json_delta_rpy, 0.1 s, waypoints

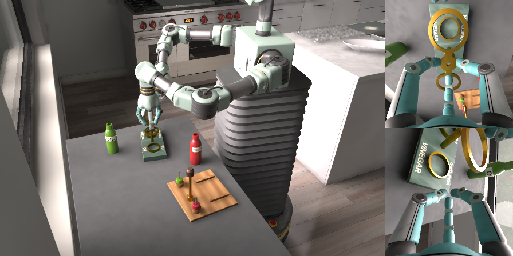R 578 26 60, 43 64 -64, 90 -22 39, 9, tips 0 -12 146, 11 6 147, -11 6 147. L 559 157 124, 0 -1 -100, -86 -50 0, 34, tips 0 24 147, 22 -13 146, -22 -13 146. Base. Camera 623 1353 880, -17 -82 -55, -98 20 0

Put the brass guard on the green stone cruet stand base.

{"right": {"position": {"x": 0.1, "y": 0.0, "z": 0.3}, "rotation": {"roll": 0.3, "pitch": 0.6, "yaw": -0.2}, "grip": 0.07, "thumb": {"thumb_x": 0.0, "thumb_y": 0.2, "thumb_z": 0.3}, "index": {"index_x": 0.3, "index_y": 0.1, "index_z": 0.1}, "middle": {"middle_x": -0.3, "middle_y": 0.1, "middle_z": 0.1}}, "left": {"position": {"x": -1.6, "y": 0.2, "z": -3.5}, "rotation": {"roll": -0.1, "pitch": 0.0, "yaw": 0.0}, "grip": 0.13, "thumb": {"thumb_x": 0.0, "thumb_y": -11.2, "thumb_z": -4.9}, "index": {"index_x": -14.2, "index_y": 9.4, "index_z": -6.9}, "middle": {"middle_x": 12.9, "middle_y": 7.7, "middle_z": -5.8}}, "base": {"forward": 0.0, "left": -0.6, "turn_left": 0.0}}
